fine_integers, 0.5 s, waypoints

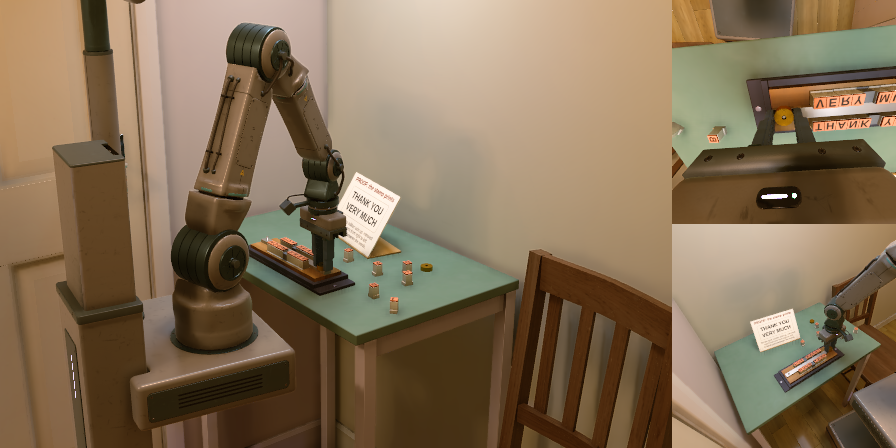R 383 180 48, 0 0 -100, -15 99 0, 27. Base. Camera -496 -1549 843, 44 83 -34, 88 -47 0
38310,18050,4789,2421,-31282,28,2654,0,0,0

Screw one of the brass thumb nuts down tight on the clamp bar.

38364,18168,4812,-13892,-28165,44,2251,3,1,0
